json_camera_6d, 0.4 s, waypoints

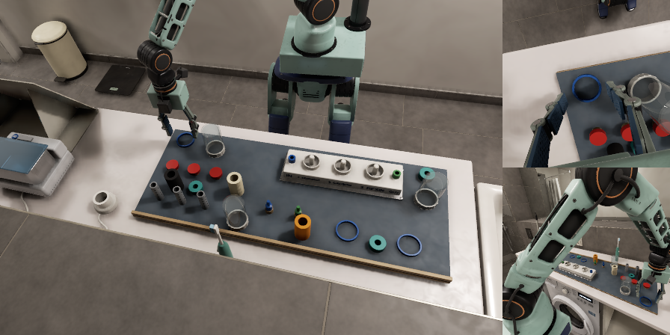R -217 -116 1158, 9 58 81, 98 10 -18, 73. Base. Camera 914, -9 -58 -81
{"arm": {"position": [-0.217, -0.116, 1.158], "rotation": [0.180, -0.808, 0.561, 0.980, 0.095, -0.177], "gripper": 0.073}, "base": [0.000, 0.000, 0.000]}

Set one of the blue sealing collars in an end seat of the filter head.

{"arm": {"position": [-0.215, -0.104, 1.172], "rotation": [0.180, -0.807, 0.562, 0.980, 0.097, -0.176], "gripper": 0.072}, "base": [0.000, 0.000, 0.000]}
